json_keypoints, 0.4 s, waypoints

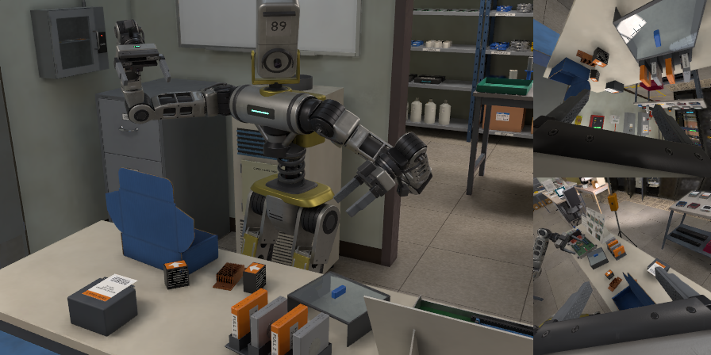R 460 -97 530, 28 78 -56, 94 -33 1, 110. L 311 475 263, 64 -44 -62, 62 78 9, 110. Base. Camera 1407 1251 791, -69 -65 -32, -68 73 -1
{"right": {"points": [426.7, -191.1, 596.9, 399.0, -75.9, 529.3, 521.6, -118.8, 530.6]}, "left": {"points": [233.2, 528.4, 337.7, 350.9, 525.9, 268.6, 270.3, 424.5, 257.3]}, "base": [0.0, 0.0, 0.000]}

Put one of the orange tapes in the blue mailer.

{"right": {"points": [426.7, -191.3, 597.0, 399.0, -76.0, 529.4, 521.6, -118.9, 530.7]}, "left": {"points": [255.5, 524.6, 315.3, 374.6, 516.1, 249.2, 286.4, 422.4, 230.3]}}
